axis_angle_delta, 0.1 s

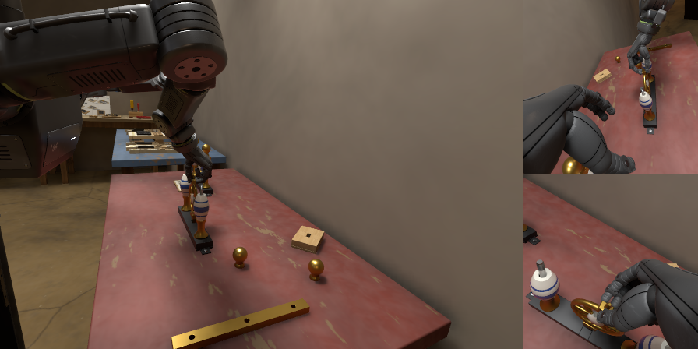R 403 82 155, -20 27 -94, 97 16 -17, 7, tips 12 29 105, 19 49 103, 4 49 101, -9 34 55, -18 32 50. L 370 352 277, -22 -20 -95, -66 75 -1, 58, tips 12 -4 104, 20 -74 105, 5 -74 105, -8 -34 56, -18 -33 50. Camera 336 -674 386, 33 91 -27, 94 -32 7

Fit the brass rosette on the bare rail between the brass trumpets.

right position: 0.0 -0.1 -0.4; rotation: 0.08 -0.09 -0.99 0.1; gripper: 0.0; thumb: 0.0 1.2 -0.4; index: -0.1 -0.6 -0.2; middle: 0.0 -0.4 -0.2; ring: 0.0 0.0 0.0; little: 0.0 0.0 0.0
left position: 0.0 0.0 0.0; gripper: 5.8; thumb: 0.0 0.0 0.0; index: 0.0 0.0 0.0; middle: -0.1 0.0 0.0; ring: 0.0 0.0 -0.1; little: 0.0 0.1 0.0
